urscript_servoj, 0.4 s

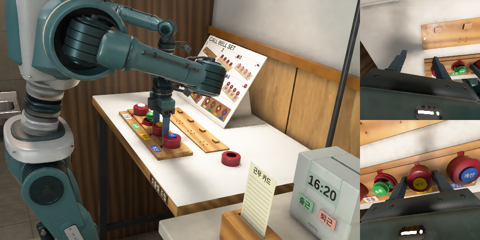R joints 73 8 -100 97 -109 80 -88, 354 44 33, 0 0 -100, 1 -100 0, 67. L joints 87 57 -99 97 87 -79 21, 474 301 116, 0 0 -100, -34 -94 0, 67. Torso joints 467. Base. Camera -149 -1112 575, 41 83 -37, 91 -42 7
servoj([1.2696, 0.1365, -1.7415, 1.6889, -1.8985, 1.4047, -1.5443]) # right
rq_move(99) # right
servoj([1.5258, 0.9889, -1.7223, 1.6924, 1.5218, -1.3868, 0.3635]) # left
rq_move(100) # left
set_torso([0.467])
set_base([0.000, 0.000, 0.0000])

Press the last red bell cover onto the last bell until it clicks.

servoj([1.2712, 0.1386, -1.7399, 1.6927, -1.8982, 1.4053, -1.5430]) # right
set_base([0.000, 0.000, -0.0003])
